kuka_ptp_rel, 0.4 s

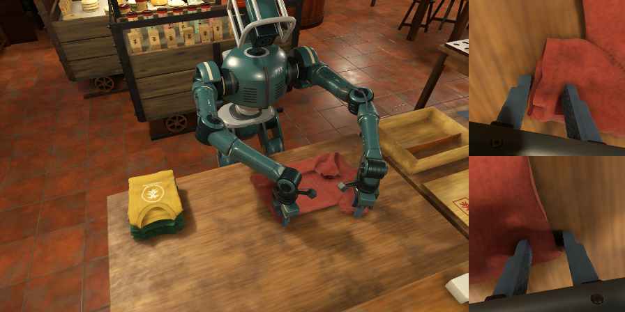R joints 94 14 -112 61 -75 75 -46, 569 -102 814, -4 0 -100, 100 -1 -4, 36. L joints 90 15 -107 45 -77 77 -88, 622 166 815, 0 -1 -100, -90 44 -1, 35. Torso joints 313. Base. Camera 1102 -439 1691, -70 22 -68, 31 95 -2

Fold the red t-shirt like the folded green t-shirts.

R: PTP_REL {A1 0.06, A2 0.16, A3 0.00, A4 0.42, A5 0.03, A6 0.02, A7 0.25}
R: GRIP(28.6)
L: PTP_REL {A1 0.01, A2 0.21, A3 -0.04, A4 0.27, A5 -0.05, A6 -0.04, A7 0.09}
L: GRIP(30.4)
